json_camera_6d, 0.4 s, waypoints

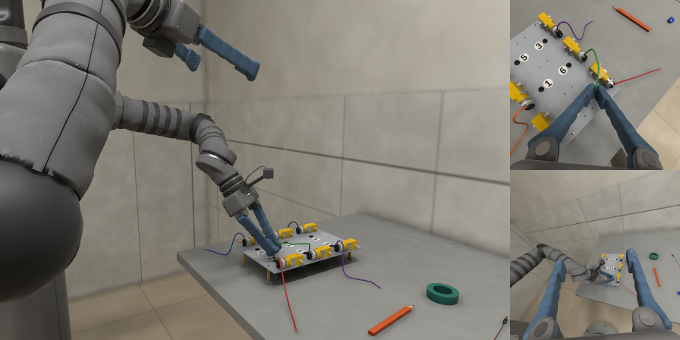R -60 -185 635, 51 21 83, 79 27 -55, 124. L 43 186 855, 54 84 -2, -36 21 -91, 1. Camera 402, 0 -99 -17
{"right": {"position": [-0.060, -0.185, 0.635], "rotation": [0.339, -0.940, 0.036, 0.792, 0.265, -0.550], "gripper": 0.124}, "left": {"position": [0.043, 0.186, 0.855], "rotation": [0.756, -0.501, -0.420, -0.362, 0.215, -0.907], "gripper": 0.001}}

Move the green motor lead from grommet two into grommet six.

{"right": {"position": [-0.060, -0.185, 0.635], "rotation": [0.339, -0.940, 0.036, 0.792, 0.265, -0.550], "gripper": 0.124}, "left": {"position": [0.043, 0.176, 0.853], "rotation": [0.756, -0.502, -0.420, -0.362, 0.214, -0.907], "gripper": 0.000}}
